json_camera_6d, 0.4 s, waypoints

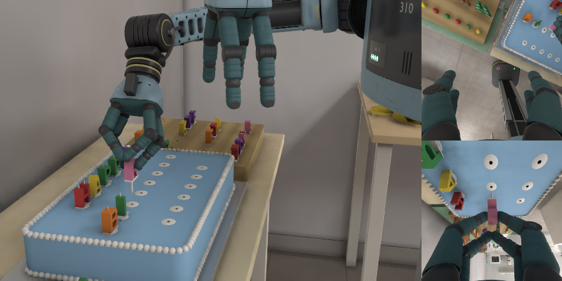R -132 27 842, -13 95 -29, 98 7 -19, 8, tips 18 -11 130, 19 13 130, -19 5 128, -19 -5 128. L 29 -67 618, -1 95 31, -20 -31 93, 112, tips 19 66 131, 19 -66 131, -19 -66 131, -19 66 131. Base. Camera 1314, 1 -95 -31
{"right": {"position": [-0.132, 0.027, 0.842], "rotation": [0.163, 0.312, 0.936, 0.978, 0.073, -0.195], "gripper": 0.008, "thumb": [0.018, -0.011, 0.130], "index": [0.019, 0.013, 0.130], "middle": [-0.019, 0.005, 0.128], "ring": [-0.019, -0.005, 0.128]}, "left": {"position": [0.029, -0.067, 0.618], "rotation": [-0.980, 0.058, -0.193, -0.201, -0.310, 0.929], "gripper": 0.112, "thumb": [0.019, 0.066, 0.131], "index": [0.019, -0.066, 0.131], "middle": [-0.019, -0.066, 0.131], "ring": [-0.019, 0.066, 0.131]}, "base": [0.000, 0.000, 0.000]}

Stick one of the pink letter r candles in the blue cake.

{"right": {"position": [-0.132, 0.037, 0.847], "rotation": [0.163, 0.313, 0.936, 0.978, 0.072, -0.194], "gripper": 0.000, "thumb": [0.018, 0.006, 0.122], "index": [0.019, -0.014, 0.115], "middle": [-0.019, -0.014, 0.116], "ring": [-0.019, 0.014, 0.116]}, "left": {"position": [0.029, -0.068, 0.618], "rotation": [-0.980, 0.057, -0.193, -0.201, -0.309, 0.930], "gripper": 0.112, "thumb": [0.019, 0.066, 0.131], "index": [0.019, -0.066, 0.131], "middle": [-0.019, -0.066, 0.131], "ring": [-0.019, 0.066, 0.131]}, "base": [0.000, 0.000, 0.000]}
